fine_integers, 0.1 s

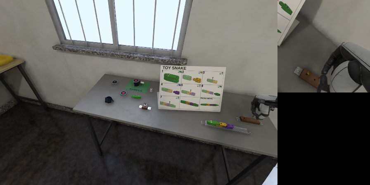R 788 -281 57, 1 -7 -100, 100 10 1, 0, tips 24 54 155, 26 76 157, 9 63 94, -14 59 84, -30 58 76. Base. Camera 22 186 678, 73 28 -63, 36 -93 0
78757,-28114,5703,20749,22855,-614,0,2391,5433,15454,2621,7637,15696,921,6303,9401,-1441,5894,8390,-3049,5758,7592,0,0,0

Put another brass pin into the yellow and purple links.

78211,-27342,6675,20756,22875,-632,0,2444,5792,15286,2722,7331,15588,915,6304,9369,-1486,5957,8345,-2982,5748,7581,7,-9,0
